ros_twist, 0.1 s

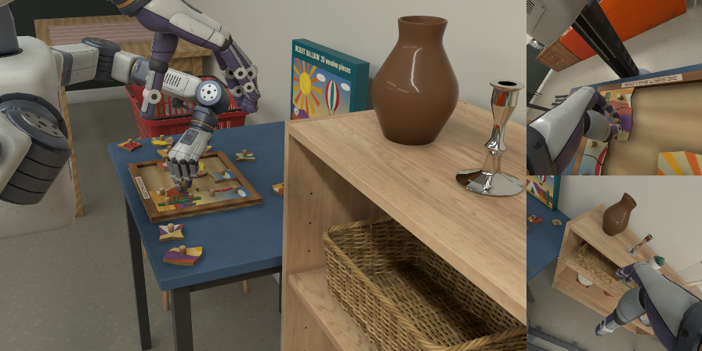R 278 -333 419, 0 0 -100, 100 0 0, 96, tips 15 -12 123, 21 106 124, 4 106 125, -13 107 122, -28 104 102. L 392 252 33, 0 0 -100, 83 55 0, 4, tips 15 -33 125, 16 -57 126, 7 -45 62, -11 -43 56, -22 -42 51. Camera 108 -967 624, 34 84 -42, 93 -37 0

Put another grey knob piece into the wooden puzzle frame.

right_twist: {linear: {x: 0.000, y: 0.000, z: 0.000}, angular: {x: 0.00, y: 0.00, z: 0.00}}
right_gripper: {position: 0.096}
right_thumb: {thumb_x: 0.000, thumb_y: 0.000, thumb_z: 0.000}
right_index: {index_x: 0.000, index_y: 0.000, index_z: 0.000}
right_middle: {middle_x: 0.000, middle_y: 0.000, middle_z: 0.000}
right_ring: {ring_x: 0.000, ring_y: 0.000, ring_z: 0.000}
right_little: {little_x: 0.000, little_y: 0.000, little_z: 0.000}
left_twist: {linear: {x: -0.001, y: 0.000, z: 0.006}, angular: {x: 0.00, y: 0.00, z: 0.00}}
left_gripper: {position: 0.011}
left_thumb: {thumb_x: 0.000, thumb_y: 0.041, thumb_z: -0.004}
left_index: {index_x: -0.005, index_y: -0.052, index_z: -0.004}
left_middle: {middle_x: 0.000, middle_y: 0.000, middle_z: 0.011}
left_ring: {ring_x: 0.000, ring_y: 0.000, ring_z: 0.000}
left_little: {little_x: 0.000, little_y: 0.000, little_z: 0.000}
